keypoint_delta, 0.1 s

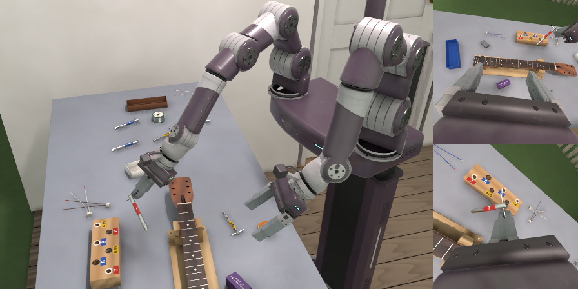R -235 853 1013, -62 77 -16, -70 -46 54, 3. L 83 756 800, -76 64 -8, -10 0 99, 94. Camera 1039, -1 56 83, 100 1 0

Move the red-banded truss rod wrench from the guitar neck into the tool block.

R490510473481484499487484490 L500500500500501500499501500
